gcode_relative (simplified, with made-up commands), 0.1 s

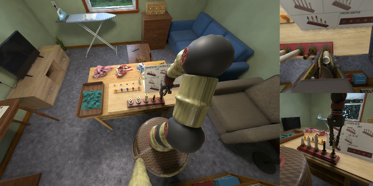R 340 -242 158, 0 0 -100, -34 -94 0, 23. Camera 35 158 926, 46 -23 -85, -45 -89 0

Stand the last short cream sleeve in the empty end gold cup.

G91 G1 X0.4 Y-0.3 Z-11.1 A0.0 B0.0 C0.0 S13.0
